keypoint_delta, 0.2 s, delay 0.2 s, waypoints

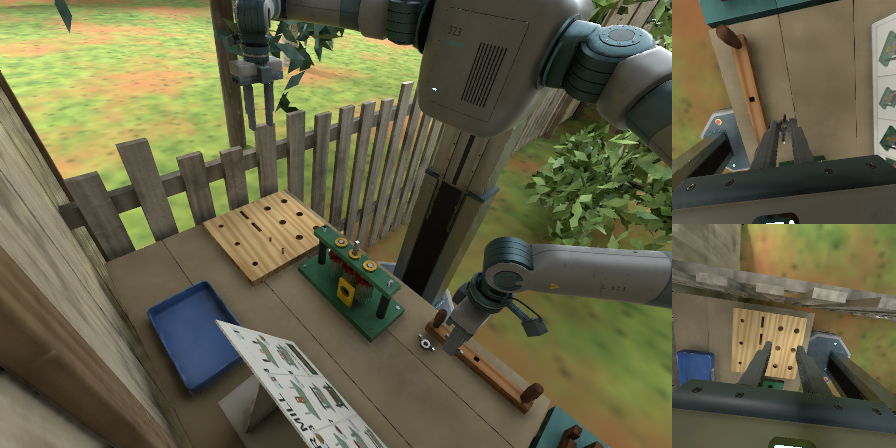R -182 388 860, 0 100 0, 74 0 68, 45. L 307 610 330, 0 100 0, -76 0 -65, 20. Base. Camera 683, 6 66 75, 100 -9 0

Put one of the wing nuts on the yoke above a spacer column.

R500499501501500498500500498 L459467533517501513486500487 B501500500
